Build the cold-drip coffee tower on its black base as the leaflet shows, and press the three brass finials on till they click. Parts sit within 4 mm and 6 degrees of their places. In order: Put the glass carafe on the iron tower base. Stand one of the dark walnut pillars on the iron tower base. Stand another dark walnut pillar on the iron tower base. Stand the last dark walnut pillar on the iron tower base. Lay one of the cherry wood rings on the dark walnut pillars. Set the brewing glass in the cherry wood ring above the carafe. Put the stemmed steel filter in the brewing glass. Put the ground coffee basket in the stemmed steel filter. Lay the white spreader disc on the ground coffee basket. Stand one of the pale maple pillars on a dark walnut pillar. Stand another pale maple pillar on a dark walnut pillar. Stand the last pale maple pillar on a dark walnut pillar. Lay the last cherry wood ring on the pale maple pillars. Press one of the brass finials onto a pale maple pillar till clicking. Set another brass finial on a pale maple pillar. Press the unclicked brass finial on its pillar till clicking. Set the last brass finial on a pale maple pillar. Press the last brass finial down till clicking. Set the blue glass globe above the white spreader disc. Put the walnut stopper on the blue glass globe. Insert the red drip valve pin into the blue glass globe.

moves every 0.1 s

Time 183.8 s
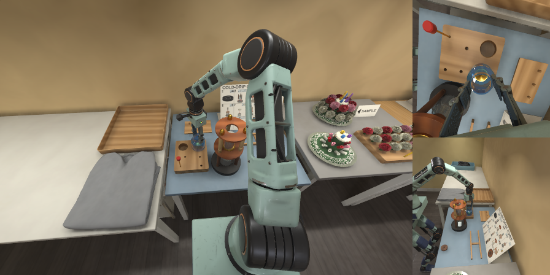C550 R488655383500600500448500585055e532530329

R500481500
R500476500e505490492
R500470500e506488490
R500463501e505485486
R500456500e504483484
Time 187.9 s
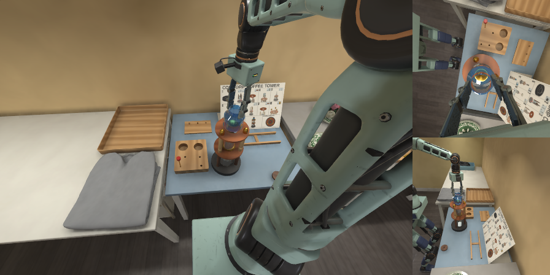C550 R529587360499600500448499585055e536497275

R500504500
R500504500
R500505500
R500505500
R500505500
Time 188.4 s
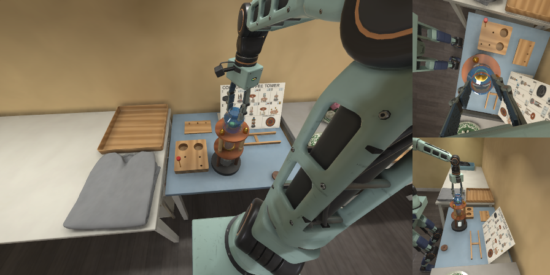C550 R529590360499600500448499585055e537497275

R500504500
R500503500
hold
hold
hold
R500500500500501500524
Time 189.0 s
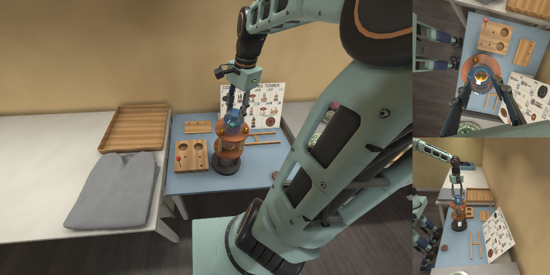C550 R529591360499600500448499585055e537497276

hold
R500500500500500500500
hold
hold
hold
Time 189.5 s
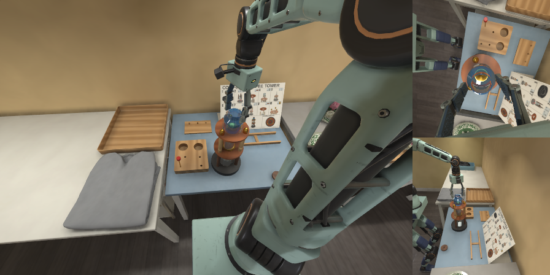C550 R529591360499600500448499586079e537497276

R500498500
R500491499
R501482499
R504473499
R509471497
